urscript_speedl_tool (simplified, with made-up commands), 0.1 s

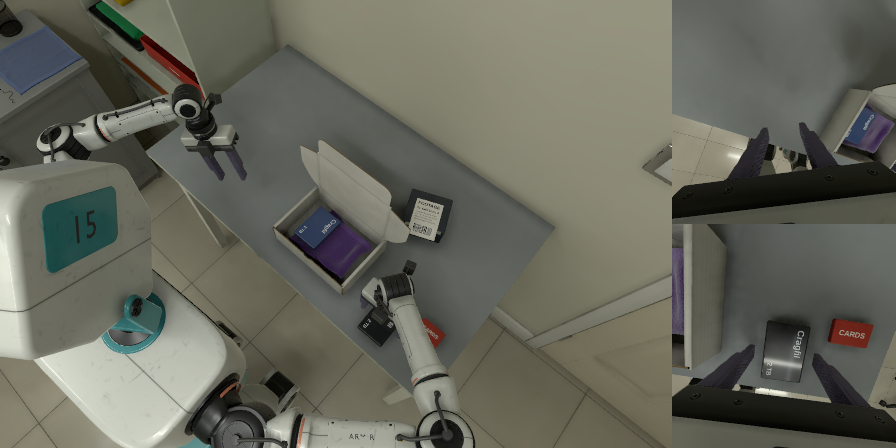R 122 1101 253, 0 100 0, 76 0 -65, 106. L -288 1006 630, 19 97 -14, 97 -21 -12, 56. Base. Camera 1932, 0 90 43, 100 0 0

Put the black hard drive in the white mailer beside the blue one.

right: speedl(in_tool([-0.005, 0.000, 0.044, 0.00, 0.00, 0.00]), a=5)
right: rq_move(43)
left: speedl(in_tool([0.000, 0.000, 0.000, 0.00, 0.00, 0.00]), a=5)
left: rq_move(143)
set_base([0.000, 0.000, 0.00])
